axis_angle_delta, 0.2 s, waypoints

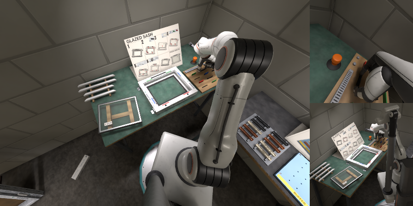R 779 26 36, 3 -1 -100, 74 -67 3, 27, tips 22 33 176, 22 101 178, 9 61 95, -14 57 85, -30 57 76. Base. Camera 4 178 698, 46 15 -87, 32 -95 0

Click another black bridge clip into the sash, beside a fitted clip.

position: -1.3 0.6 4.0; rotation: 0.32 -0.11 -0.94 0.7; gripper: 1.3; thumb: 0.1 1.1 -0.2; index: 0.1 -1.0 -0.2; middle: 0.0 0.3 -0.6; ring: -0.1 0.3 -0.5; little: 0.0 0.2 -0.4
base: 0.0 0.0 0.0
